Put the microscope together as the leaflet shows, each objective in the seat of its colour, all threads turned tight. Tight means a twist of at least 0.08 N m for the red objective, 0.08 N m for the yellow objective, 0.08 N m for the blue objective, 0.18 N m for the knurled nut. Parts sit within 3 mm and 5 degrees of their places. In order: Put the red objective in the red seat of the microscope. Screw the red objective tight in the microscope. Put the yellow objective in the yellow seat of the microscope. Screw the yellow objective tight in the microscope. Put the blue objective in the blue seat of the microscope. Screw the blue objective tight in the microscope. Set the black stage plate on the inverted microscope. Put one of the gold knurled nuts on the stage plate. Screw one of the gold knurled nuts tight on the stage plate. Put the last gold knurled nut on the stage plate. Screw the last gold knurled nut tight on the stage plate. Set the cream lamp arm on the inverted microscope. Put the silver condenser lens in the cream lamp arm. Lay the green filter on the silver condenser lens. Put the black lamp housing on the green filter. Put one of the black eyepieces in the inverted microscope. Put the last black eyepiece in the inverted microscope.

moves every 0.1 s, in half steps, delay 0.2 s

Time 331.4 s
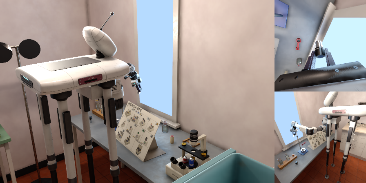C520 R504691787532591525530466589029e405648731

R556508373506536514500
R556508373504536513500
R555508375503536514500
R555508375503536514500
R556508376506536514500
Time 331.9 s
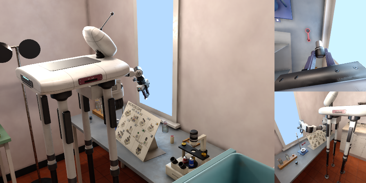C520 R516693758528594521556466575029e410642732

R559508376504536513500
R560508377504536513500
R560510380503536511500
R562510382503538511500
R565510382502538513500
